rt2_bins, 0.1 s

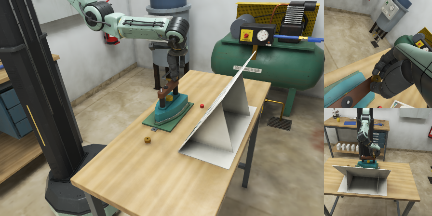R 644 -48 983, 0 0 -100, -16 99 0, 16, tips 20 38 148, 30 73 149, 8 74 150, -13 48 77. Base. Camera 810 -1003 1433, -20 82 -54, 98 20 -7

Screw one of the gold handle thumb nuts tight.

0 128 128 128 128 128 98 254 128 128 128 128 127 127 128 128 128 128 128 127 128 128 128
